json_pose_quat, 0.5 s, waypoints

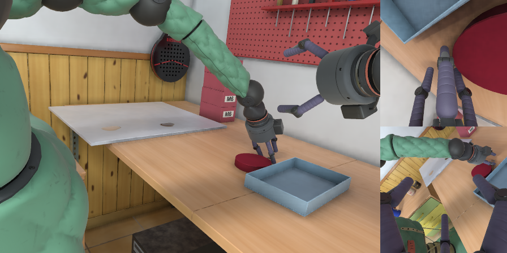R 540 -156 290, 28 93 -23, 95 -31 -9, 102. L 809 69 29, 57 1 -82, -82 -1 -57, 45. Camera 61 -475 336, 59 77 -26, 81 -58 9
{"right": {"position": [0.540, -0.156, 0.290], "rotation": [0.394, -0.651, -0.437, -0.480], "gripper": 0.102}, "left": {"position": [0.809, 0.069, 0.029], "rotation": [0.214, -0.678, 0.672, -0.208], "gripper": 0.045}}

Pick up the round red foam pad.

{"right": {"rotation": [0.393, -0.651, -0.438, -0.480]}, "left": {"position": [0.812, 0.069, 0.024], "rotation": [0.211, -0.676, 0.673, -0.213], "gripper": 0.018}}
